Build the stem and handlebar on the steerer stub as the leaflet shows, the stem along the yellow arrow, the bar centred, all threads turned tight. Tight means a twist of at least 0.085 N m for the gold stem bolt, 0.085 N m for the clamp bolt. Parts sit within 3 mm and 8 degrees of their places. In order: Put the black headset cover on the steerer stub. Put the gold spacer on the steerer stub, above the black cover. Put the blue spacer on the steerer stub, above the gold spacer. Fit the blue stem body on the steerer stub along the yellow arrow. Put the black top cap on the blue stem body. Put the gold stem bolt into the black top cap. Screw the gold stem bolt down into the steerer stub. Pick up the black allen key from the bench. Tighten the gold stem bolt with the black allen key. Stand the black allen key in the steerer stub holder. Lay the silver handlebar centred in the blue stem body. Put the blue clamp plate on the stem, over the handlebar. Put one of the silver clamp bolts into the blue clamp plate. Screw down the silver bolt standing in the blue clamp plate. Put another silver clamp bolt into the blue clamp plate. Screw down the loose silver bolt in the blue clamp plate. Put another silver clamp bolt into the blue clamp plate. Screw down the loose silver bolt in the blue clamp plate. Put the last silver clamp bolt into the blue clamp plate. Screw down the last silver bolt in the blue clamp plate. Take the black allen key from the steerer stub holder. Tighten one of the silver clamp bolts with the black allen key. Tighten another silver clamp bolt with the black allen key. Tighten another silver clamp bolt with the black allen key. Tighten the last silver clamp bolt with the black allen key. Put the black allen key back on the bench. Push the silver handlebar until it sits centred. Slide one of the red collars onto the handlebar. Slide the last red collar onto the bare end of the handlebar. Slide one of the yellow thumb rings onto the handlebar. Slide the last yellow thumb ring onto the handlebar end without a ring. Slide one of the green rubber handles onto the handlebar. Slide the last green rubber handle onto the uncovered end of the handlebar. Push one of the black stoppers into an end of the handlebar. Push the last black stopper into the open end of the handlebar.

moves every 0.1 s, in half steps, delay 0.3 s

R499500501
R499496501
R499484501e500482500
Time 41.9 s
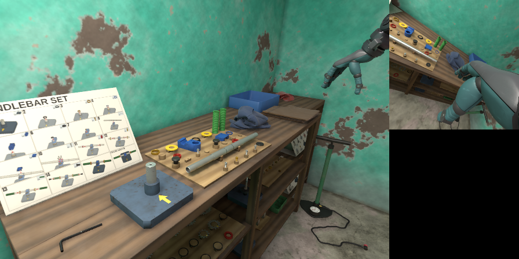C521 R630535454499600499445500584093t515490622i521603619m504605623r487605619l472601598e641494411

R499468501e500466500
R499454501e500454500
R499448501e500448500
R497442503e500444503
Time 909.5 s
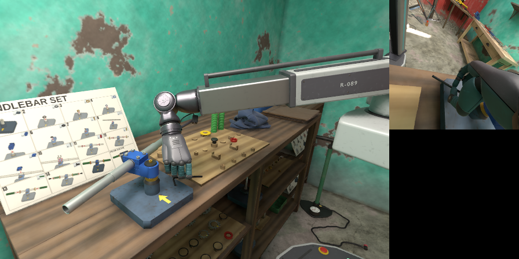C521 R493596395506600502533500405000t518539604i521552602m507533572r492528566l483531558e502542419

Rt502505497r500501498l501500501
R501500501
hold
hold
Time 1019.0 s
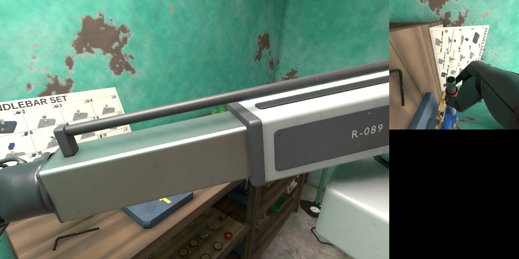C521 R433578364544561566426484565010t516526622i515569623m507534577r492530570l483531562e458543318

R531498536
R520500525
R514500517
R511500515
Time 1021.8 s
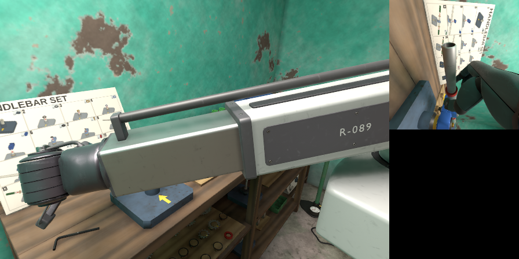C521 R444578375544561566426484565024t515518622i515577623m506536587r492531578l482532570e469543328

R484476477
R488482484
R495490494
hold
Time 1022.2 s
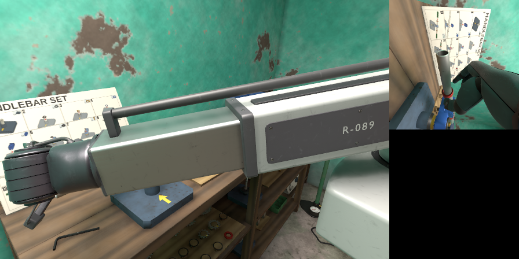C521 R441574371544561566426484565024t515518622i515577623m506536587r492531578l482532570e466539324

hold
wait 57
R506484519498506507500t500494500i500506500
R514468539497512514500t500491500i500509499
R522460556495516521500
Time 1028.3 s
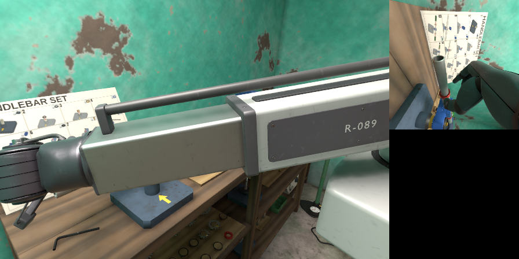C521 R440573370544561566426484565024t515518622i515577623m506536587r492531578l482532570e465538323

R526458563495520527500
R525464562495522527500
R524472557495524527500
R524480557496524528500
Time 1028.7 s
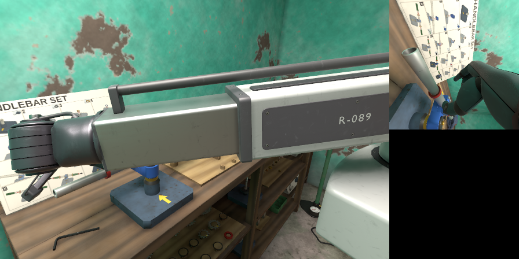C521 R444565380542569559437476574036t515510622i515586623m506536587r492531578l482532570e468531333

R524486555496522528500
R521490552498522527500
R521494549498524527500
R521496549498524527500
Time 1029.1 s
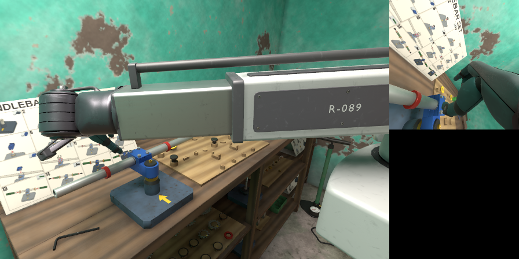C521 R448561390536578550455468583037t515509622i515586623m506536587r492531578l482532570e471526341

R521498549498524527500
R520498547498524527500
R521498546499524525500
R521498546499524525500
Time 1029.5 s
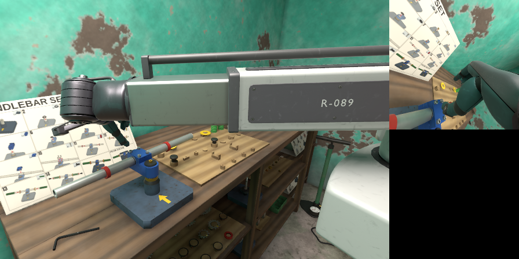C521 R453560401526587542481462591037t515509622i515586623m506536587r492531578l482532570e474523353

R520500547501524527500
R520500547502526526500
R521498546502526526500
R521498546502524526500
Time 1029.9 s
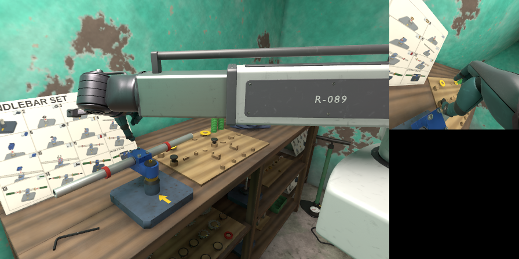C521 R457560411515591537506461592037t515509622i515586623m506536587r492531578l482532570e477522362

R521500546502524526500
R520500545502526526500
R520500545503526524500
R520500545503526524500
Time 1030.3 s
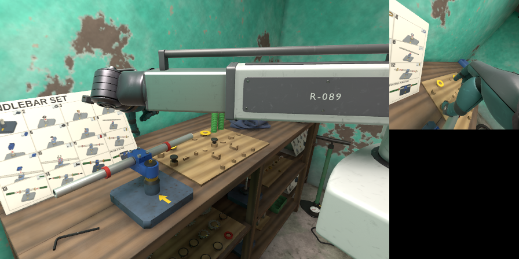C521 R461560421504593537531464588037t515509622i515586623m506536587r492531578l482532570e479522371

R521500546503526524500
R521500543503526524500
R523502545506526524500
R520504545506526524500
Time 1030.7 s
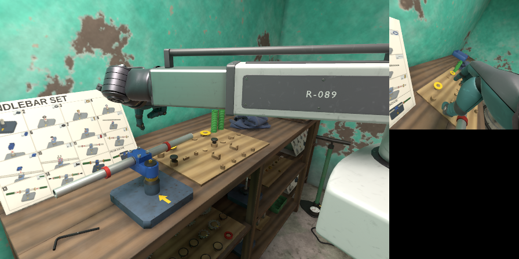C521 R465560430494592539555470578037t515509622i515586623m506536587r492531578l482532570e480521379

R520508545506528524500
R521516546505528523500
R521526549506526521500
R521540549508526523500
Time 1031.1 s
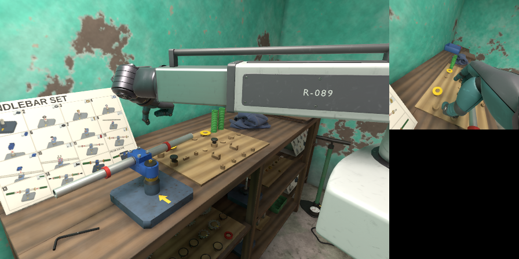C521 R470561440486588546574479564037t515509622i515586623m506536587r492531578l482532570e482522388

R522556550506526521500
R522576547505522520500
R518590543504518516500
R518594540504518513500
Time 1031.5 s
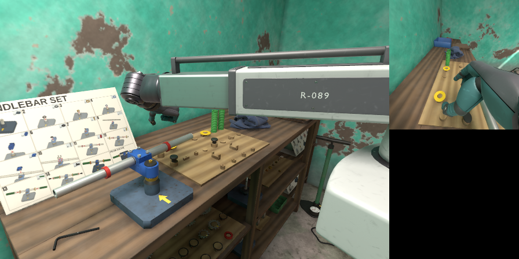C521 R474568449482583553587489548037t515509622i515586623m506536587r492531578l482532570e483527395

R516592540505516511500
R509574536503510509500
R502550528
R499524517499502501500
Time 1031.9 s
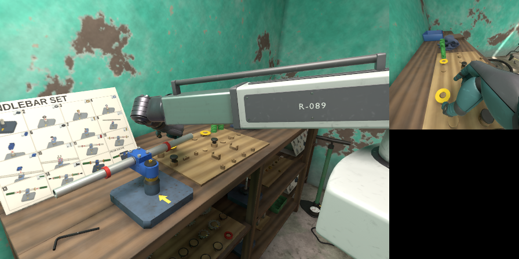C521 R478587459480578559594498534037t515509622i515586623m506536587r492531578l482532570e484542404

R501508507
R501500501500500500500
hold
R500500503
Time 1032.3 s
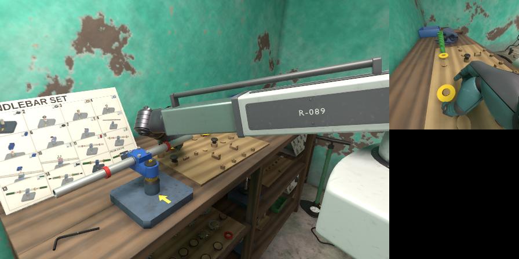C521 R478597464480577560595500531037t515509622i515586623m506536587r492531578l482532570e483553410

R497510511
R495520518
R495524521
R495522518
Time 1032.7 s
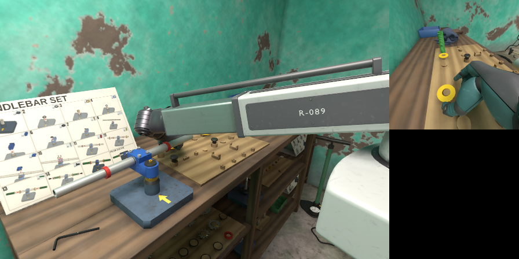C521 R478598464480577560595500531037t515509622i515586623m506536587r492531578l482532570e483554411

R497514511
hold
hold
Rt500502500i500498500
